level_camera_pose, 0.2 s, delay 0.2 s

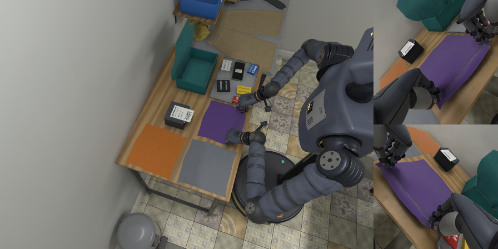R 303 1183 698, 1 100 0, -100 1 6, 0, tips 14 37 125, 21 51 126, 3 52 126, -12 47 122, -28 49 109. L 232 1183 517, 0 100 0, 77 -1 -64, 0, tips 14 -43 124, 21 -49 125, 4 -50 126, -12 -47 122, -28 -49 109. Base. Camera 1217, -1 89 46, 100 1 0
R576796424501600500400501506000t500500500i500500500m500500500r500500500l500500500 L558796379500600500577499436000t500500500i500500500m500500500r500500500l500500500 B500500500

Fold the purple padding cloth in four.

R571789426506600499400506506000t505537482i497479490m501489494 L553789381505600498577495436000t506468483i498518492m501509495r500499500
